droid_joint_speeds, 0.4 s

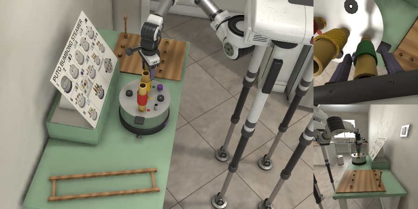R joints 49 107 -82 125 -71 86 42, 604 111 221, 0 0 -100, 58 -81 0, 61. Torso joints 626. Base. Camera 437 1314 1481, 6 -63 -77, -99 -16 5

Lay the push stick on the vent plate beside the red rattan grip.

[0.03, 0.13, 0.26, -0.12, 0.25, 0.17, -0.07, 0.45, 0.000, 0.000, 0.000, 0.000]
